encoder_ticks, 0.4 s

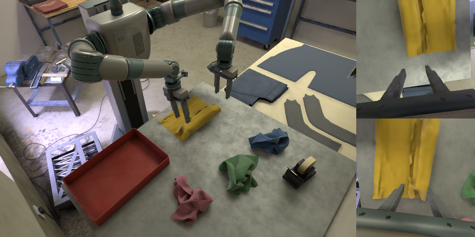R joints 114 22 -119 116 -95 64 6, 578 -71 76, 27 -1 -96, 96 -3 27, 68. L joints 114 32 -121 102 -75 68 -29, 620 181 94, 4 0 -100, -100 2 -4, 59. Torso joints 660. Base. Camera 1134 -585 887, -51 45 -73, 70 71 -5
3340,2293,691,3370,966,2771,2112,68,3349,2411,666,3205,1195,2823,1716,59,660,0,0,2048

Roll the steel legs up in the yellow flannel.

3301,2246,736,3194,1149,2816,1920,76,3274,2322,701,2894,1375,3024,1490,66,660,0,0,2048
